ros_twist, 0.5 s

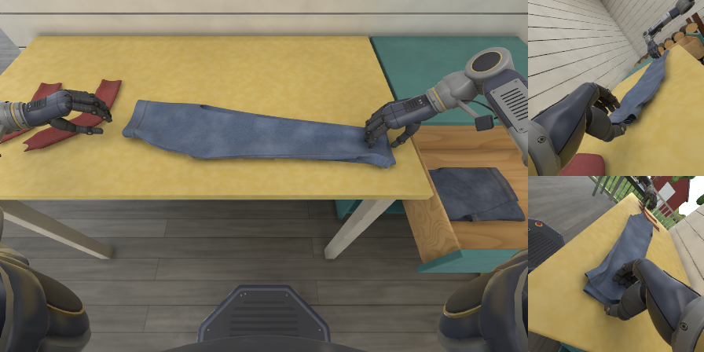R 509 -312 822, 0 8 -100, 0 100 8, 48, tips 15 16 124, 21 78 125, 4 78 125, -13 79 122, -28 81 109. L 539 413 862, 26 -59 -77, -31 70 -64, 32, tips 15 -24 124, 21 -71 125, 4 -71 125, -12 -71 121, -28 -73 109. Base. Head 0 58. Camera 102 0 1313, 53 0 -85, 0 -100 0

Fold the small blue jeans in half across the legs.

right_twist: {linear: {x: 0.000, y: 0.001, z: -0.015}, angular: {x: 0.00, y: 0.00, z: 0.00}}
right_gripper: {position: 0.048}
right_thumb: {thumb_x: 0.000, thumb_y: 0.000, thumb_z: 0.000}
right_index: {index_x: 0.000, index_y: 0.000, index_z: 0.000}
right_middle: {middle_x: 0.000, middle_y: 0.000, middle_z: 0.000}
right_ring: {ring_x: 0.000, ring_y: 0.000, ring_z: 0.000}
right_little: {little_x: 0.000, little_y: 0.000, little_z: 0.000}
left_twist: {linear: {x: 0.000, y: 0.000, z: 0.000}, angular: {x: 0.00, y: 0.00, z: 0.00}}
left_gripper: {position: 0.032}
left_thumb: {thumb_x: 0.000, thumb_y: 0.000, thumb_z: 0.000}
left_index: {index_x: 0.000, index_y: 0.000, index_z: 0.000}
left_middle: {middle_x: 0.000, middle_y: 0.000, middle_z: 0.000}
left_ring: {ring_x: 0.000, ring_y: 0.000, ring_z: 0.000}
left_little: {little_x: 0.000, little_y: 0.000, little_z: 0.000}
cmd_vel: {linear: {x: 0.000, y: 0.000}, angular: {z: 0.000}}
head: {pan: 0.00, tilt: 0.00}
